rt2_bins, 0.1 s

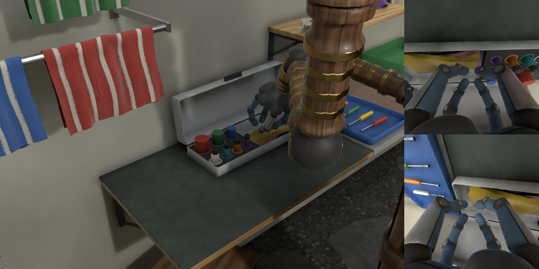R 554 -288 872, 40 -25 -88, 69 72 11, 33, tips 0 -27 179, 26 0 179, 0 26 179, -26 0 179. L 557 -95 871, 43 5 -90, -65 71 -26, 27, tips 0 23 179, 23 0 179, 0 -23 179, -22 0 179. Base. Camera -262 750 1541, 70 -50 -52, -60 -80 -5

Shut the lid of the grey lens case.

0 136 130 132 131 136 127 212 128 128 128 128 128 128 128 128 128 128 128 128 136 129 131 125 139 128 220 128 128 128 128 128 128 128 128 128 128 128 128 128 128 128
